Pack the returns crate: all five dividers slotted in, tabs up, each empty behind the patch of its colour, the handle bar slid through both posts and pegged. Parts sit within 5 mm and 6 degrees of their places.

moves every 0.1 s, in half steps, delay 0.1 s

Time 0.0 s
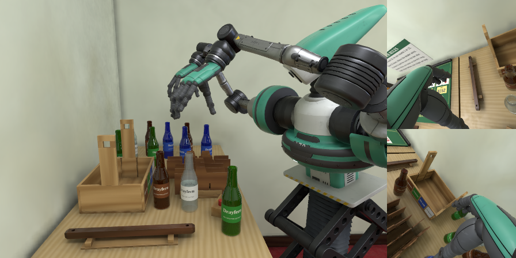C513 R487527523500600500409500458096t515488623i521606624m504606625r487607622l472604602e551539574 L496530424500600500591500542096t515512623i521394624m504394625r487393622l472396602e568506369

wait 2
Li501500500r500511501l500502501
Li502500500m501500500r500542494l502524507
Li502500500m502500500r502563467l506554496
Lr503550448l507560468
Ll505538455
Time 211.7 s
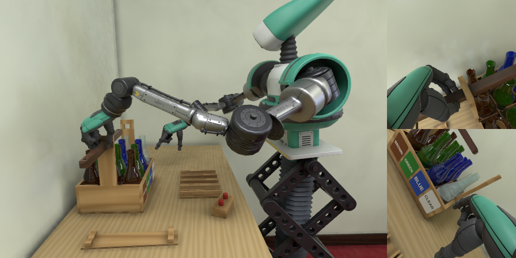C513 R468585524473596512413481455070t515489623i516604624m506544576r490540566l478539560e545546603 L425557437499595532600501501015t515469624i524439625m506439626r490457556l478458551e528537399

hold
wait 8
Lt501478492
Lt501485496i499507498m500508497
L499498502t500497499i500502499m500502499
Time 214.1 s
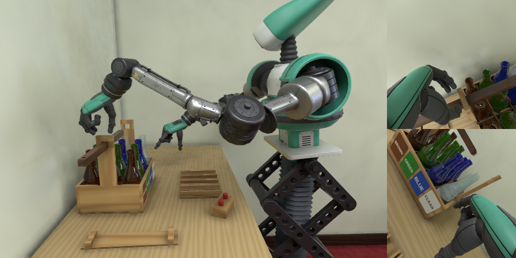C513 R468585524473596512413481455072t515488623i515605624m506544575r490540566l478539560e545546603 L425545442500596528600499501034t515477624i523428625m506428625r490460565l478461557e524531402

L500508590492500499500
L503520589494500500500
L505520579496500499500l501500501
L504516557
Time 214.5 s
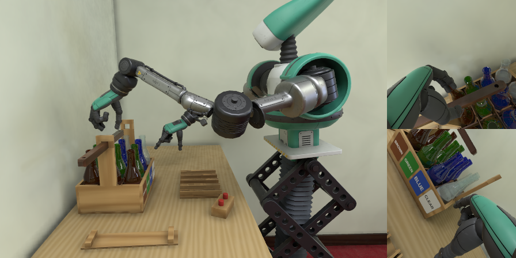C513 R468585524473596512413481455072t515488623i515605624m506544575r490540566l478539560e545546603 L425547461501597523600498502034t515477624i523428625m506428625r490460566l478461559e520530410

L502508535
L501504515
hold
hold
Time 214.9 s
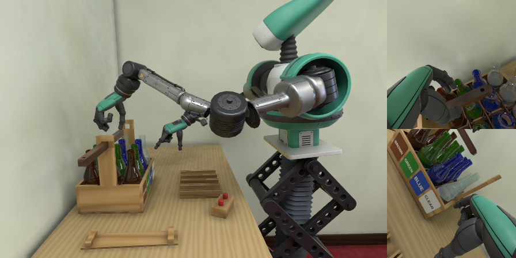C513 R468585524473596512413481455072t515488623i515605624m506544575r490540566l478539560e545546603 L425549467502597523600498502034t515477624i523428625m506428625r490460566l479461560e518530415

hold
hold
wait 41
L503514499497502501500
L505528498497504503500t500498500i500503500m500502500
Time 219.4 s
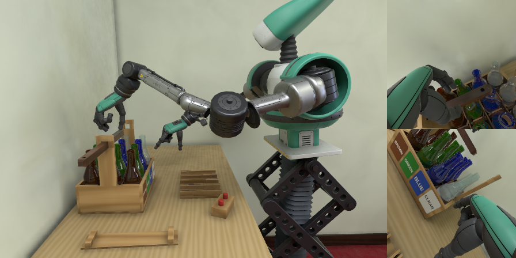C513 R468585524473596512413481455072t515488623i515605624m506544575r490540566l478539560e545546603 L425549467502597523600498501034t515477624i523428625m506428625r490460566l479461560e518530415

L505536498497504503500t500492500i500508500m500508500
L501532496t500489500i500512500m500511500
L501520498t500494500i500506500m500505500
L500506500t501494499i500504499m500502499r500500499l500500499
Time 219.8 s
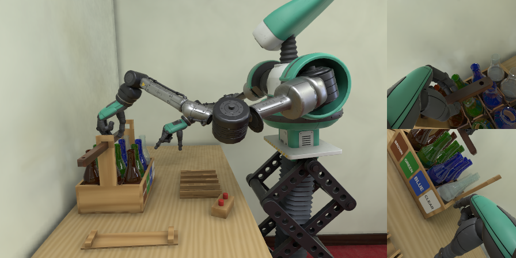C513 R468585524473596512413481455072t515488623i515605624m506544575r490540566l478539560e545546603 L426557467501598521600499499018t515470625i524437626m506437625r490460566l479461560e520534413

Lt501486495i499506497m499505497r500500497l500500497
L501500503t502478492i498510496m499510496
L500498511t502479492i498511496r500500497l501500497
L500500523i498512496m500510496r500500497l501499498
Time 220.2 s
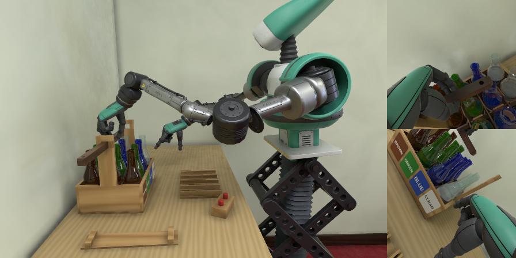C513 R468585524473596512413481455072t515488623i515605624m506544575r490540566l478539560e545546603 L426557468501598521600499499015t515467624i523437625m506437624r490460563l479461557e520534414

L498500544497498501500m500510496l501499498
L498500561r500500497l500500498
L498500572l500500498e486488542
L499500570500498500500r500499497l500500498
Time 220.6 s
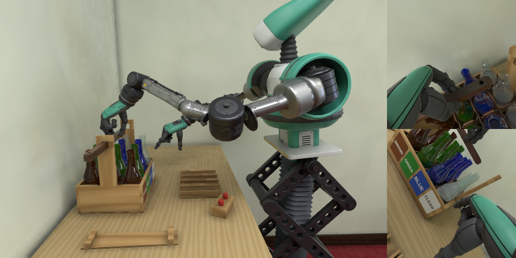C513 R468585524473596512413481455072t515488623i515605624m506544575r490540566l478539560e545546603 L426557479500598520600500500015t515467624i523438625m506437624r490460560l479460554e517533422

L500500551
L499498530499498502500r500499498l500499498
L500500513
L500498504r500499498
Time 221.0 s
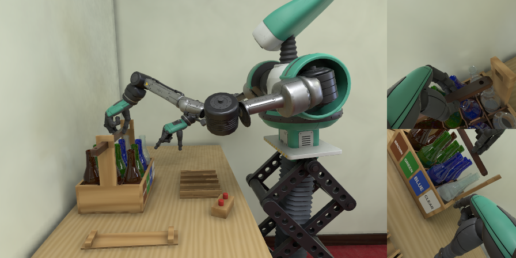C513 R468585524473596512413481455072t515488623i515605624m506544575r490540566l478539560e545546603 L425557487499598519600500502015t515467624i523438625m506437624r490459558l479459552e516532427

hold
hold
hold
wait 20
L502496505
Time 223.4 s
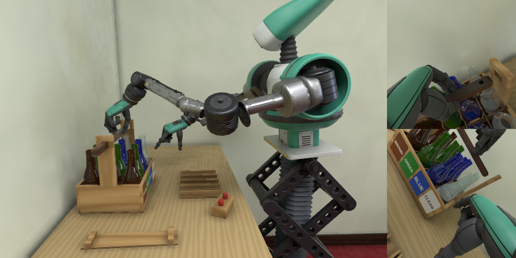C513 R468585524473596512413481455072t515488623i515605624m506544575r490540566l478539560e545546603 L425557487499598519600501502015t515467624i523438625m506437624r490458556l478459551e516532427

L502494511502500501500t501480493r499499499l500499500
L502494518
L500498517
L500500522
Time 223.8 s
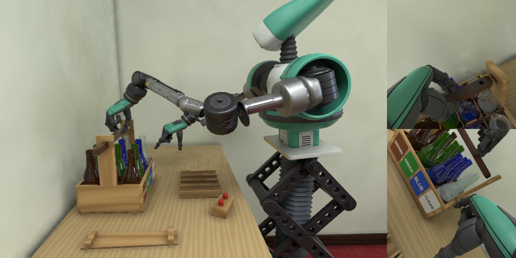C513 R468585524473596512413481455072t515488623i515605624m506544575r490540566l478539560e545546603 L425556490499598520600501502015t515467624i523438625m506437624r490457556l478458551e515531428

L502498524
L500498528
L501498532
L502500535
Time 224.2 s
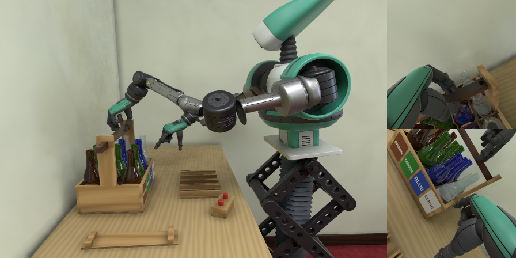C513 R468585524473596512413481455072t515488623i515605624m506544575r490540566l478539560e545546603 L425556496499598520600501502015t514467624i523438625m506437624r490457556l478458551e515530434

L501500532
L500500523
L500500517
hold
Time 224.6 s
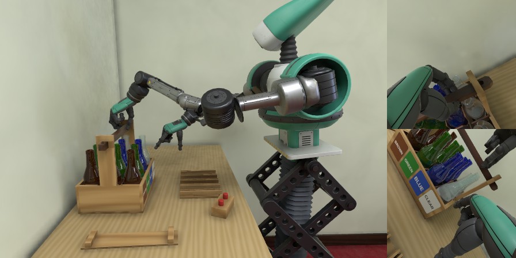C513 R468585524473596512413481455072t515488623i515605624m506544575r490540566l478539560e545546603 L425556501499598520600501502015t514467624i523438625m506438624r490457556l478458551e514529438

hold
hold
hold
hold
hold
hold
hold
Li499511497
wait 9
L502498501t501485495i499508497m499507497
Lt500496499i500502499m500502499
L500498500t500501500i500499500m500499500
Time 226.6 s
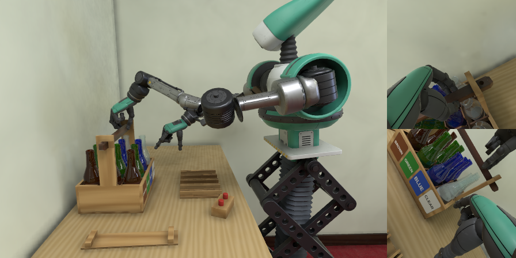C513 R468585524473596512413481455072t515488623i515605624m506544575r490540566l478539560e545546603 L425556502499598520600501502017t514468624i523437625m506437625r490457556l478458551e514529439

Lt500501500i500499500m500499500
Lt500501500i500498500m500498500
L500496500t500502500i500498500m500498500
L500484500t500507500i500494500m500494500r500501502l500501501
L500470500t500507500i500494500r500501504l501502503
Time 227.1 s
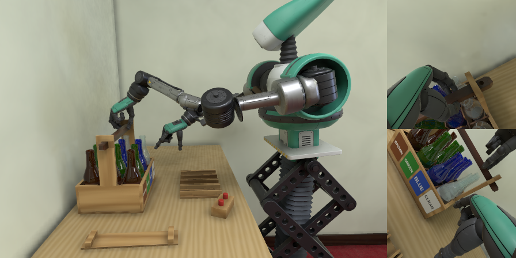C513 R468585524473596512413481455072t515488623i515605624m506544575r490540566l478539560e545546603 L425555502499598520600501502024t514472624i523434625m506433625r490458556l478458551e514528439

L502448501i500495500r500503504l501502506
L502434501m500498500r500501505l500500504
L500442500t501501500l500500502
L500462500r500500502l500500502
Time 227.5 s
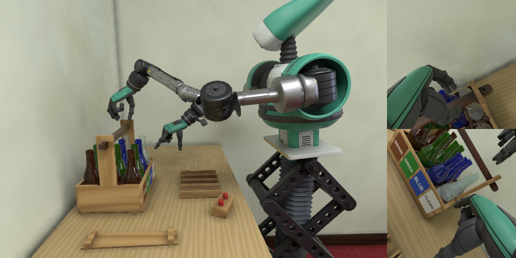C513 R468585524473596512413481455072t515488623i515605624m506544575r490540566l478539560e545546603 L425544502499598520600501502033t514477624i523429625m506429625r490460561l478460556e513524440

L502480501r500500502
Lr500500502
Lr500500502l501500501
Lr500500502
hold
